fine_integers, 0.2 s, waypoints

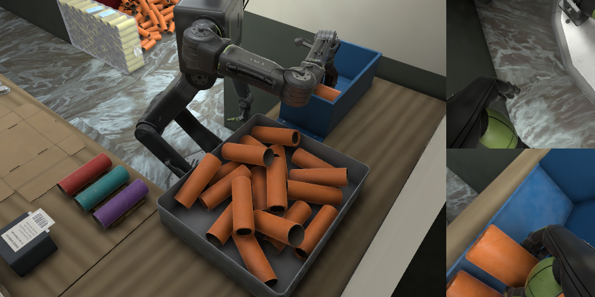R 419 22 891, -9 -39 -92, 37 84 -39, 47, tips 15 13 124, 21 75 125, 4 75 125, -13 77 122, -27 77 109. L 37 344 354, -68 15 -72, -73 -9 67, 96, tips 15 12 123, 21 -106 124, 4 -106 125, -13 -107 122, -28 -104 102. Base. Camera 360 -1117 1685, -19 68 -71, 97 26 -1
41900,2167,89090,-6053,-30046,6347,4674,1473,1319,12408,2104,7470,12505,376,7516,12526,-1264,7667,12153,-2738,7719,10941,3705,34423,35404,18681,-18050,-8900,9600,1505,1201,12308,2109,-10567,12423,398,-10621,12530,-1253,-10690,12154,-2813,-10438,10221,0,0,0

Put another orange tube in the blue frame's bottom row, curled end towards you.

42594,1730,86150,-6056,-29982,6848,3276,1444,2245,12316,2092,6950,12420,402,7187,12451,-1249,7576,12094,-2743,7732,10940,3711,34425,35398,18702,-18051,-8917,9600,1500,1197,12309,2112,-10564,12424,398,-10618,12530,-1257,-10691,12154,-2815,-10436,10223,3,-1,-3
